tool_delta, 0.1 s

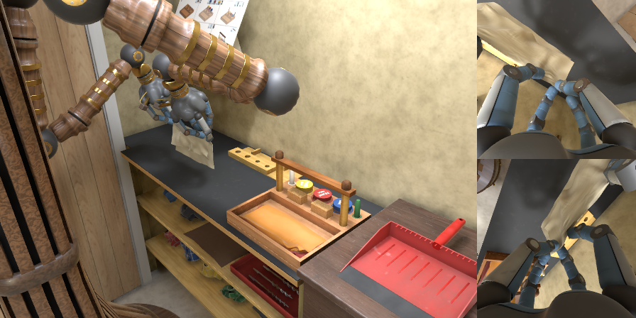R -148 533 1247, 28 91 30, 81 -39 44, 0, tips 0 -7 177, 43 0 179, 0 12 181, -33 0 179. L -278 535 1405, 33 92 23, -79 40 -47, 0, tips 0 9 178, 45 0 180, 0 -10 180, -45 0 179. Base. Camera 1531, -2 46 89, 100 5 0

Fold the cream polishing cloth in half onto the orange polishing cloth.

R490503499499500501500t500502499i500500500m500492496r500500500 L511497500502500501501t500487492i499500500m500524484r500500500 B500500500
